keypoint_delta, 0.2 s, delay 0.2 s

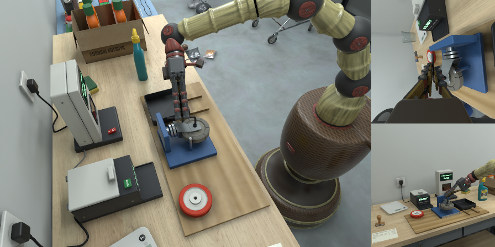R -33 608 550, 10 50 -86, -3 87 50, 5. Camera 754, -3 77 64, 100 3 0

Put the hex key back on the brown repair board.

R504471506500511506497502502
